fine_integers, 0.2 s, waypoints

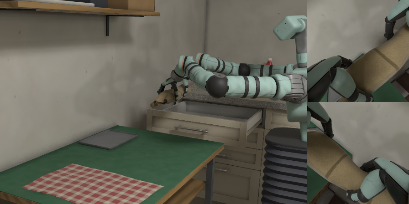R 639 69 1019, 0 18 -98, 100 0 0, 35, tips 12 15 104, 18 60 105, 4 64 104. L 640 193 1020, 0 -18 -98, -100 0 0, 56, tips 12 -3 105, 18 -71 105, 4 -72 105. Base. Camera -121 1854 1369, 44 -87 -20, -89 -46 3
63941,6940,101853,-21307,-21253,-1958,3488,1222,1472,10396,1765,6007,10472,376,6434,10415,64010,19339,101976,21298,-21277,1912,5602,1220,-272,10454,1776,-7105,10478,358,-7164,10523,0,0,0

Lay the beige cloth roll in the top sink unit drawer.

63958,6923,101888,-21285,-21260,-1941,2003,1415,3072,10120,1722,4716,10206,375,6424,10417,64040,19327,102002,21296,-21278,1918,4135,1399,-2167,10361,1702,-5658,10375,353,-7176,10500,22,-55,2
